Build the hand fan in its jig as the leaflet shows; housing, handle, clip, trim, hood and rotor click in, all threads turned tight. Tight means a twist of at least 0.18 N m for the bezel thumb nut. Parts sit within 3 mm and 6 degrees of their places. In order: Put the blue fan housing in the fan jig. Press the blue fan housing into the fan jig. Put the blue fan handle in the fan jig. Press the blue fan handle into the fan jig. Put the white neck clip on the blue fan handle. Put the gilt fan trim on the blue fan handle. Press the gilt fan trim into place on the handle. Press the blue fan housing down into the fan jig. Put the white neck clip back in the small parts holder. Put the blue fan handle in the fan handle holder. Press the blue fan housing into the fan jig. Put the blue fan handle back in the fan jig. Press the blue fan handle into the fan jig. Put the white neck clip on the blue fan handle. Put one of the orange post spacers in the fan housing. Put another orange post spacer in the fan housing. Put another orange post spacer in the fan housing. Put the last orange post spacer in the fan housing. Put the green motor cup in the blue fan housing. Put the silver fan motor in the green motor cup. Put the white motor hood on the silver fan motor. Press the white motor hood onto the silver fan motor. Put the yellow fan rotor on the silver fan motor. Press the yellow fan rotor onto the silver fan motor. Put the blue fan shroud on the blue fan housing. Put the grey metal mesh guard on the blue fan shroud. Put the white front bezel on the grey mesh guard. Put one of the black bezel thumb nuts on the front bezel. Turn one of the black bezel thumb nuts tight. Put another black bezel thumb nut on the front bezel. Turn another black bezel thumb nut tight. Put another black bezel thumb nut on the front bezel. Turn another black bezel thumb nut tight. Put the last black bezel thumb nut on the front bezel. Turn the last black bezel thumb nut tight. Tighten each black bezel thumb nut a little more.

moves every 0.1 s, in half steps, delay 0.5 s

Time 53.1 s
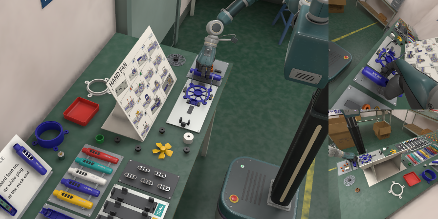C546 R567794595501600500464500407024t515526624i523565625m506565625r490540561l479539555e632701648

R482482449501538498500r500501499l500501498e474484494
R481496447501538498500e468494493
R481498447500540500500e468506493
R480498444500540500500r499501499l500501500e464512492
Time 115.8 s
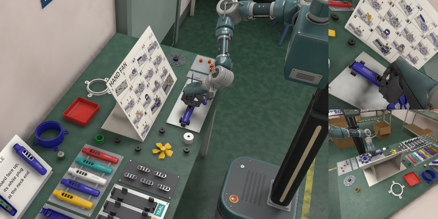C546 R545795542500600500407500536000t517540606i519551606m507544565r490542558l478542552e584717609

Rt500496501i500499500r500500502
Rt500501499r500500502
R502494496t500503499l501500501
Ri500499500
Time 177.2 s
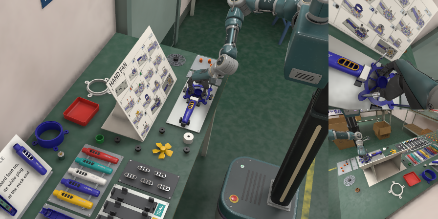C546 R554797567501600500414501550034t516520625i524566625m506571625r490541558l479540553e599717627

R502488496t500514497
R501486498t500515497i499491498m500491498e496488500
R501488498
hold
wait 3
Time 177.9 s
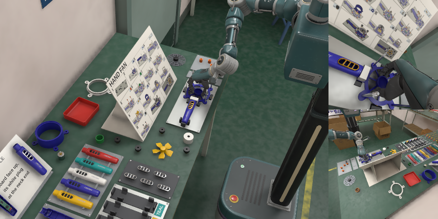C546 R555796566501600499414501550033t516521624i524566625m506571625r490543556l478542551e599716627

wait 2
R501500498499500502500
R503500499498498504500
R503502499496498505500
hold
R500502500498500504500
R500502500498500504500
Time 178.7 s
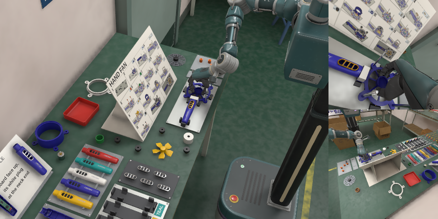C546 R554795566501600500414501550033t516521624i524565626m506570626r490543556l478542551e598715627

R503504499497500503500
R501506498
R501508498
R501506498
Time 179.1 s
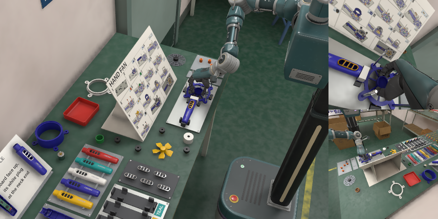C546 R555795567498600498413500550033t516521624i524565626m506570626r490543556l478542551e600716628

hold
Rt498515497
hold
hold
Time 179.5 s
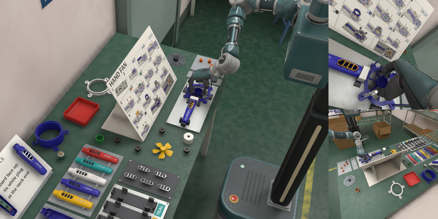C546 R554796567496600496414499550032t516521624i524565626m506570626r490543556l478542551e601716629

Rt499508499i499496499m500496499
Rt501500500i500499500m500499500
Rt500499500i500501500m500501500
Rt500499500i500502500m500502500
Rt500499500i500502500m500503500
Rt500498500i500503500m500503500
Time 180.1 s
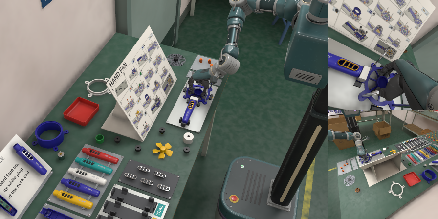C546 R554797567496600496414499550033t516520624i524565626m506570626r490543556l478542551e601717629

Rt500496500i500509500m500504500r500498503l500499501
Rt499497500r500497504l501498505
Rt499500500r500498507l500499504
Ri499501499l500499503
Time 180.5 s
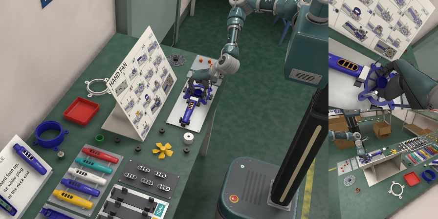C546 R554797567496600496413499550037t516518625i524567626m506572626r490543556l478542551e601717629

R501494498503500499500m501500499r500500504l500500502
R500484496504500495500t500501500
R500478496505500493500r500500502l501500502
R500480496505500493500
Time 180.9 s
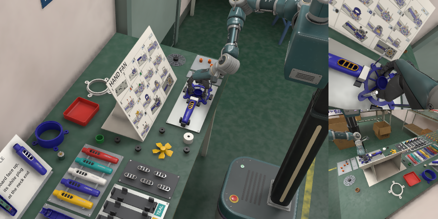C546 R554797567496600496413499550046t515515625i524576626m506576626r490541560l478540554e601717629

R501488498l500500502
R501494498503500499500r500500501
Rl500500501
hold
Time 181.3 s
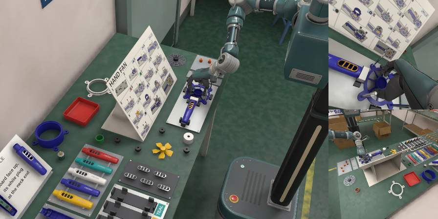C546 R554795567498600498413500550045t515517625i524576625m506576625r490540564l478540557e600716628

hold
hold
Rt500506499i500495500m500495500
Rt500512499i500490500m500489500
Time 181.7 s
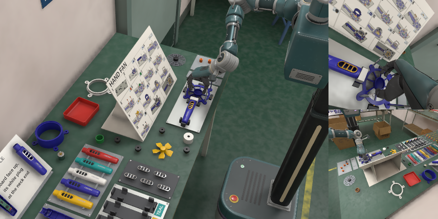C546 R554793567501600500413501550045t515517625i524576625m507576625r490540566l478540559e599715628

Rt500512500i500489500m500489500
Rt500501500i500501500m499500500
Rt500504499i500498499m500498499r500500499
Rt500502500i500496500m500496500r500499500
Ri500497500m500496500r500499500
Rt500502501i500497501m500497501r500500501
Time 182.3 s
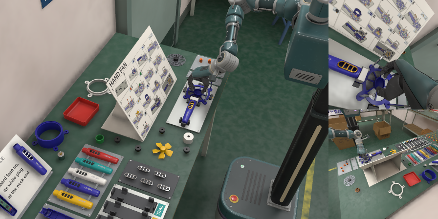C546 R554793567501600500413501550030t515524624i524569625m507569625r490540566l478539559e599715628

Rt500503500i500499500m500499500r500501500
Rt500509498i499496499m500496499r500501498l501500498
R503500499499500497500t500501500i500499500m500499500r500500499l501500500
R504502502498500495500
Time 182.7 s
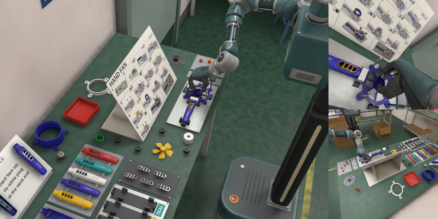C546 R554793567501600500413501550021t515529624i524565625m506565625r490540566l478539559e599715628

R505504504498500495500m500502501r500500501
R505506504497500497500m500501500e502490505
R504508500t500499500e501494503
R501508498e500500500
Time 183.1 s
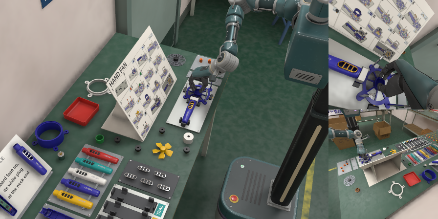C546 R554793567501600500413501550013t515534623i523562625m506562625r490540565l479539558e599715628

R502508496501500498500e501506498
hold
hold
hold
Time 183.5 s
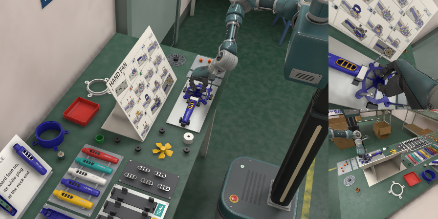C546 R555794568504600498414505550016t515531624i524563625m506563625r490540566l479539559e600714629

Ri501502501
hold
Ri501503501
R503506497501502498500
hold
Ri501504501
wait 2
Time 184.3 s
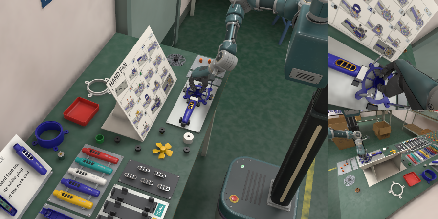C546 R555795568504600498414504550016t515531624i524561625m506562625r490540566l479539559e599714629

hold
Ri501504501
R503508499500502500500i501505501
hold
R503506499499504497500
hold
Ri500506502m500500501
hold
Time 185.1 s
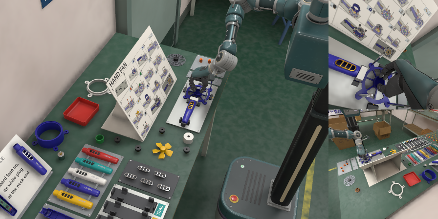C546 R555795568504600498414504551016t515531624i524562625m506563625r490540566l479539559e599714628

hold
hold
R503510499
Ri501506502
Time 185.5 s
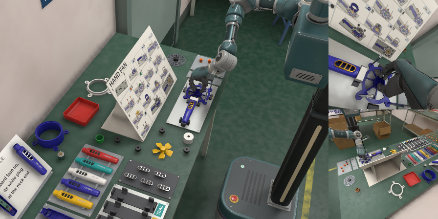C546 R555795568504600497415505553017t515531624i524562625m506563625r490540566l479539559e599714628

R503512499
hold
R505512498501500498500
R505512498m500502500
Ri501508501
hold
Ri502508501m500500501
Ri502508502m500500501
hold
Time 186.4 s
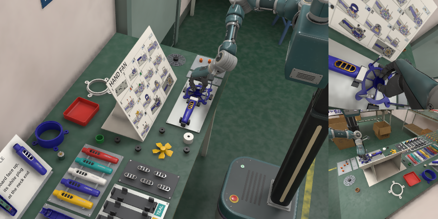C546 R555794568503600498415504553016t515531624i523561626m506562625r490540566l479539559e599714628

hold
R504514500
R503516499
Rm500500501
R505516498
Ri502509503
hold
Ri502510502
Ri502510502
hold
Ri502511502
hold
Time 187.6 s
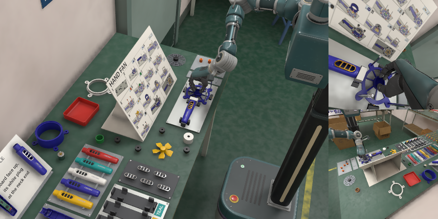C546 R555795568503600498415504553016t515531624i524561625m506562625r490540566l479539559e599715628

hold
R505518498m500501501
R507520499
Ri502512503
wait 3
R507522499i502512502
R508524497
hold
hold
R507526499
hold
